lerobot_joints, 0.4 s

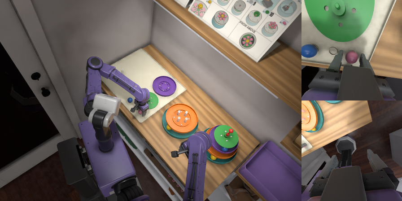R joints 152 52 67 109 2 -132 104, 370 -206 366, 0 0 -100, 0 -100 0, 94. L joints 121 77 45 134 -69 -89 96, 365 276 27, 0 0 -100, 26 -96 0, 54. Torso joints 742. Base. Camera 5 -383 1367, 29 45 -84, 90 -43 8
{"right_j1.pos": 152.2, "right_j2.pos": 51.9, "right_j3.pos": 67.4, "right_j4.pos": 109.4, "right_j5.pos": 2.4, "right_j6.pos": -132.4, "right_j7.pos": 104.3, "right_grip.pos": 100, "left_j1.pos": 121.2, "left_j2.pos": 77.1, "left_j3.pos": 45.3, "left_j4.pos": 133.9, "left_j5.pos": -68.8, "left_j6.pos": -89.3, "left_j7.pos": 96.4, "left_grip.pos": 57, "t1.pos": 741.7, "forward.pos": 0.0, "left.pos": 0.0, "turn_left.pos": 0.0}

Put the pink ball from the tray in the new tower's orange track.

{"right_j1.pos": 152.2, "right_j2.pos": 51.9, "right_j3.pos": 67.4, "right_j4.pos": 109.4, "right_j5.pos": 2.4, "right_j6.pos": -132.4, "right_j7.pos": 104.3, "right_grip.pos": 100, "left_j1.pos": 122.1, "left_j2.pos": 77.3, "left_j3.pos": 45.6, "left_j4.pos": 134.1, "left_j5.pos": -67.5, "left_j6.pos": -90.4, "left_j7.pos": 96.6, "left_grip.pos": 34, "t1.pos": 741.7, "forward.pos": 0.0, "left.pos": 0.0, "turn_left.pos": 0.0}
